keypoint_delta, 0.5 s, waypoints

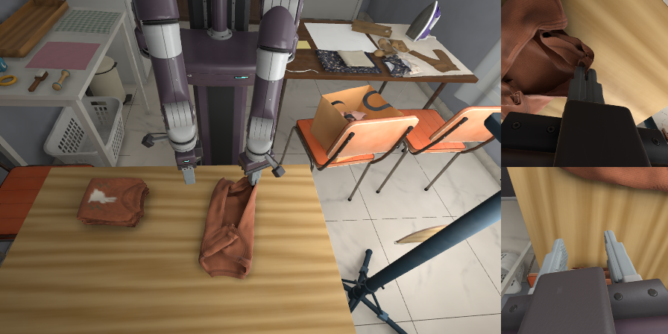R -137 619 468, 0 100 0, 24 0 -97, 51. L 60 666 486, 0 100 0, 88 0 48, 3. Base. Camera 1528, 6 78 63, 100 -8 0

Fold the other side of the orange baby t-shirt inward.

R500500501500500499502499499 L506514508497500496503500504 B500500500
